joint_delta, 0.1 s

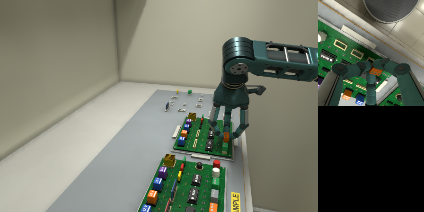R joints 0 2 95 -40 -103 -85, 376 -72 57, 0 0 -100, 23 97 0, 8, tips 0 -8 150, 11 6 152, -13 8 151. Torso joints 826. Base. Camera 560 524 388, 1 -92 -38, -100 -1 0

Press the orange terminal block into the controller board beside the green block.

R493490511498517478492t500501499i475495485m524494486 B500500500
